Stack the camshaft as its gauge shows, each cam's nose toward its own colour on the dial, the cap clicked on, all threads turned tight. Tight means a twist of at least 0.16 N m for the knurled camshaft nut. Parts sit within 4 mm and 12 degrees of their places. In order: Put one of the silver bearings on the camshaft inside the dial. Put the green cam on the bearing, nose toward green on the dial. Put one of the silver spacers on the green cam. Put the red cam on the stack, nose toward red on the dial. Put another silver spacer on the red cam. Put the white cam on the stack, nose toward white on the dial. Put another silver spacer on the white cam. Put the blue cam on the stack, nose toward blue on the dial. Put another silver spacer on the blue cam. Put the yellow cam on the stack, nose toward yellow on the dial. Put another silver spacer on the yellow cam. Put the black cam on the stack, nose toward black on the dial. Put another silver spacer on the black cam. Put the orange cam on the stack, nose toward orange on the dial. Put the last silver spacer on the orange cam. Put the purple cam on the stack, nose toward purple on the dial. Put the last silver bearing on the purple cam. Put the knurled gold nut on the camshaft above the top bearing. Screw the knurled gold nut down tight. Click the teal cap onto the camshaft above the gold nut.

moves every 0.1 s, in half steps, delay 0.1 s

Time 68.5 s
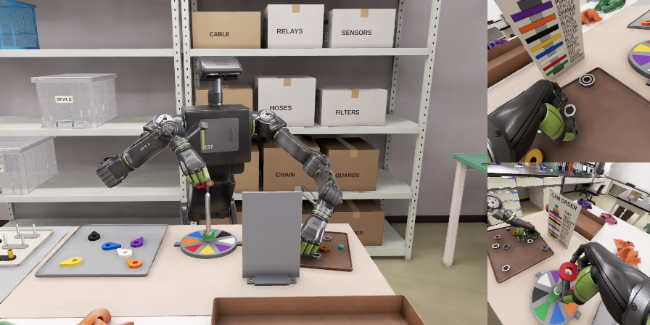C515 R469607564536593513537499407024t517521607i517573608m506545564r490543557l478541552e379605596 L543661543465592514536500593021t517478606i517427608m506456574r490460566l479461559e573610632

R499526502 L499506502i501512500
R499526502 Lt500494500i500502500
R499526502 Lt500502498i501503497
R501526503 Lt500499497i501506496m500500497r500500497l500500498
R501526503 Lt500496496i502509495l501500497
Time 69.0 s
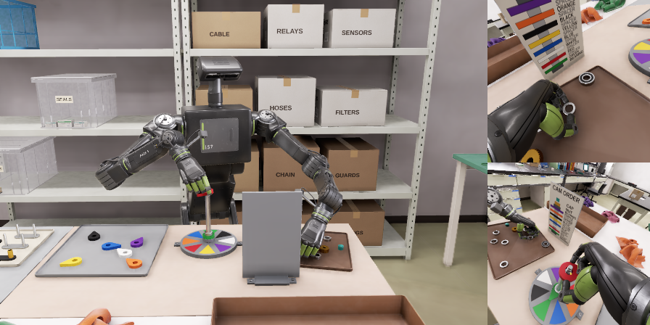C515 R469614564536592513537499407024t517521607i517573608m506545564r490543557l478541552e377608598 L543662543465592514536500593012t517472607i517433609m506456574r490460566l479461559e572611632

R499534502 Lt500494498i501507497m500500497r500500497
R499542502 L501498503t500492497i501509497m500500497r500500497l501499497
R499548502 Lm500500497r500500497
R499552502 Lt500493497m500500497l500500498
R499554502 Lm500500497r500500497l500500498
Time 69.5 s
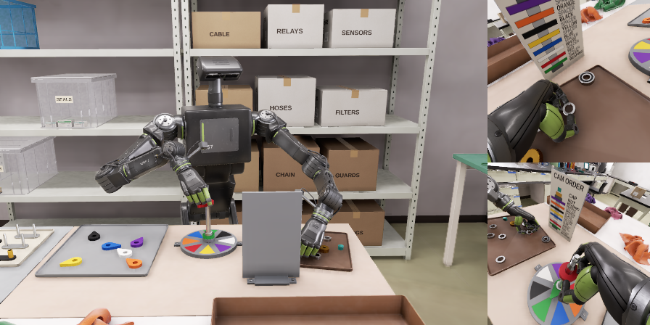C515 R469625564536592513537499407024t517521607i517573608m506545564r490543557l478541552e375613602 L543662543465592514536500593012t518473606i517435607m506456569r490460561l479460555e572611632

R499554502
R499554502 Lm500500497r500499497l500499498
R499554502
R499552502
R501548503t501504499l501500500 Lt499493497m500499498r499499499l500499499
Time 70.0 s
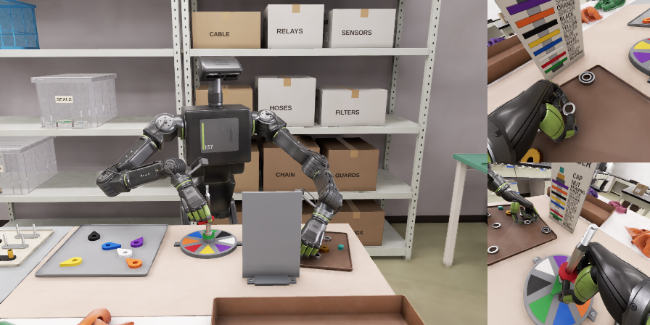C515 R469640563536592513537499407024t517521607i517573608m506545564r490543557l478541552e374618608 L544662543465593514536500593012t518473606i517435608m506456565r490459557l479460552e572611632

R499534502
R499520502
R501510503 Li502510496r500498499l500499499
R501508503
hold
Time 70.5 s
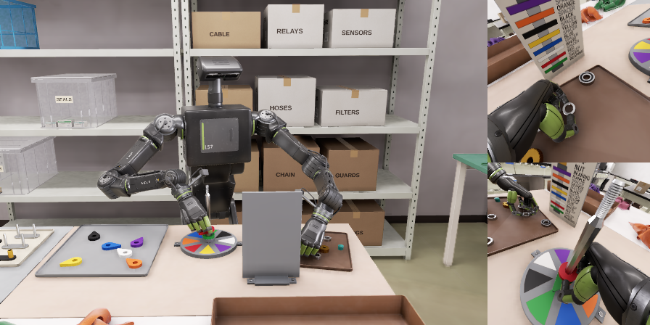C515 R469649563536592513536499407024t518520607i517573608m506545564r490543557l478541552e373621611 L543662543465593514536500593013t518473606i517435608m506455563r490458556l478459551e572611632

hold
R499500502t500505499i500495498
Rt500506499i500494498r500500499
Rt500505499i500495499 L499498502
R499498502t500502500i500498500 L499488502
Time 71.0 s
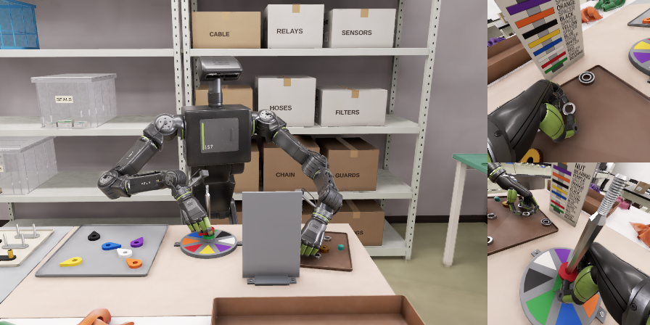C515 R469649563536592513536499407024t518521607i517573607m506545564r490543557l478541552e373621611 L543662543465593514536500593013t518473606i518435608m506455563r490457556l478458551e572611632

Rt500499500i500501500r500500501 L499476502
R499496502t499497500i500503500 L494464503e513482500
R499494502t498495501i500505500 L487458507
R499486502 L475454510500498500500
R497478501t500497500m500499502r500499501l500500502 L461450514
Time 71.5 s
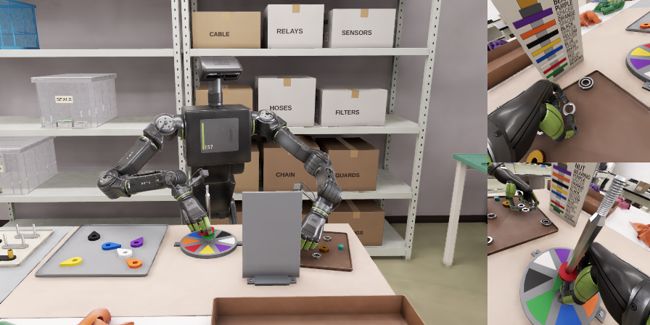C515 R469649563536592513536499407028t517518607i516576608m506545564r490543558l478541552e373621611 L542656543465593514536500593012t517473606i518435608m506455563r490457556l478458551e575608633

R479474493t500499500m500499505r500498504l501498503 L449448516500496500500
R458476485500502500500m500500506r500500504l500498505 L443446518
R435484478500514500500m500500506r500501504l500499503 L438444520500496500500
R420494477500528500500i499500500m500500505r500500503l500500503e450468528 L438444520500496500500
R421500479500542500500m500499504r500500502 L439446522500496500500
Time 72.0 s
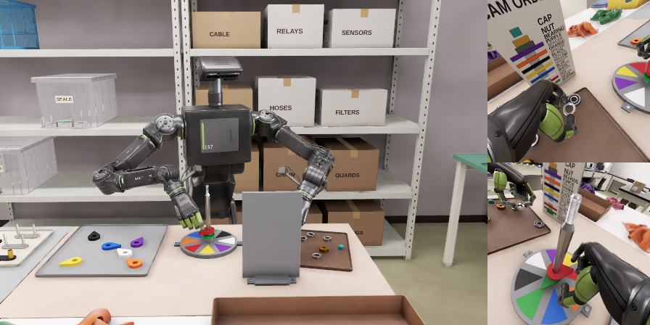C515 R461644560536593511532499405032t516515607i516578608m506544570r490542562l478539556e367616613 L529642546465593512533500594012t517473606i518435608m506455563r490457556l478458551e578605634

R428504483500552500500 L437444522500494500500
R433506486500558500500r500499501l500500502 L438444520
R433506486500558500500r500499501 L440446521500496500500
R434506484499558502500 L440446521500496500500
R433506486499558502500r500499501l501500501 L438446520500496500500
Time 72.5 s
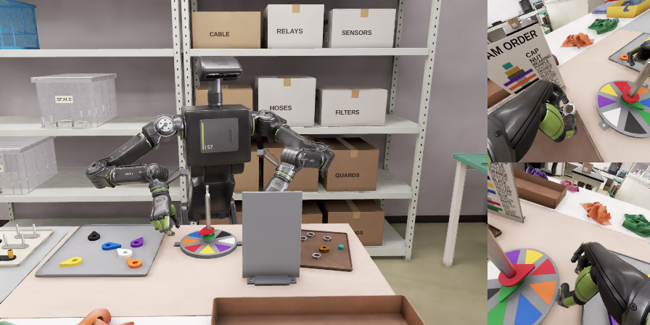C515 R441646554538592494486499401031t516515607i516578608m506543574r490541565l478539559e359613621 L512628551465593511528500596012t517473606i518435608m506455563r490457556l478458551e578601631

R435506487500556500500 L438446520500496500500e482472473
R435506487500558500500r500499501 L437444522500496500500
R436506485499558502500 L440444521502496501500
R436506485499558502500e514514494 L438448520501496503500
R434506484502558501500 L435452521499494502500
